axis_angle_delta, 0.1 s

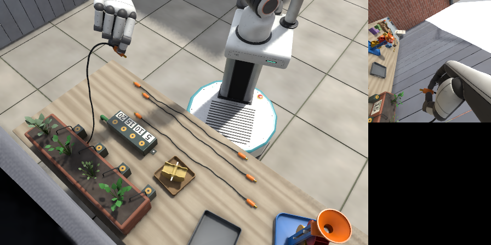R 656 -383 514, 63 -4 -77, 62 63 47, 1, tips 24 49 155, 26 78 157, 9 64 89, -14 61 79, -31 59 72. Base. Camera 1199 -40 1086, -53 -13 -83, -26 96 1

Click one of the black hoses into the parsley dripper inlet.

position: 1.2 -1.4 4.5; rotation: 0.07 -0.99 -0.09 0.5; gripper: 0.0; thumb: 0.2 1.6 -0.8; index: 0.3 -1.5 -0.8; middle: 0.0 0.0 0.0; ring: -0.1 0.0 0.0; little: 0.1 0.0 0.0
base: 0.0 0.0 0.0
